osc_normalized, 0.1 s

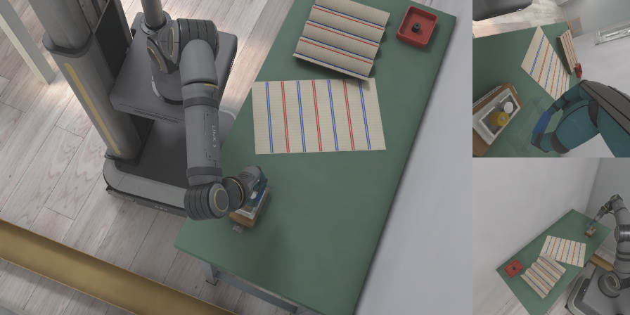R 354 -303 109, 41 -6 -91, 15 99 0, 19, tips 13 17 105, 12 61 105, 5 37 56. Base. Camera 380 -620 1150, -9 34 -94, 96 27 1

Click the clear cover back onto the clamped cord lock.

[-0.010, 0.001, -0.040, 0.000, 0.000, 0.000, 0.89, 0.000, 0.000, 0.000, 0.000, 0.000, 0.000, 0.000, 0.000, -0.009, 0.000, 0.000, 0.000]
